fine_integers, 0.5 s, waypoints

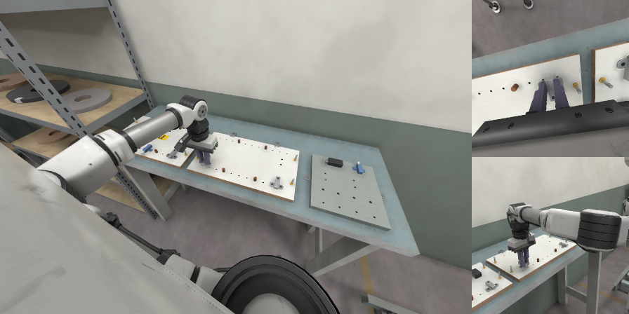R 562 350 34, 0 0 -100, -15 99 0, 15. Base. Head 28 46. Camera 241 38 494, 62 33 -72, 47 -88 0
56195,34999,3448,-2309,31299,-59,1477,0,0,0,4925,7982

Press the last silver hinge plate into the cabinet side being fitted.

56019,34995,2711,-2437,31290,-59,0,7,-1,1,4917,7980
